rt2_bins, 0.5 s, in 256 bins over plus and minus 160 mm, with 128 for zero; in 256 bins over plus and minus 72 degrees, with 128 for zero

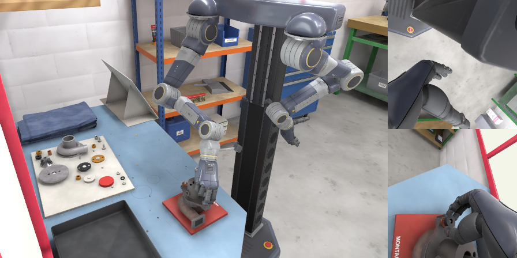R 401 109 105, 11 -12 -99, 70 72 -1, 17, tips 13 31 124, 23 64 125, 6 62 126, -11 43 56, -22 42 51. L -147 185 191, -91 39 -14, -2 29 96, 96, tips 15 12 123, 21 -106 124, 4 -106 125, -13 -107 122, -28 -104 102. Base. Camera 1070 609 869, -66 -56 -50, -66 75 3

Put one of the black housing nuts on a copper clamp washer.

0 128 129 128 128 128 59 249 129 128 128 128 128 128 128 128 128 128 128 128 128 128 128 128 128 128 128 128 128 0 128 128 128 128 128 128 128 128 128 128 128 128 128 128 128 128 128 128
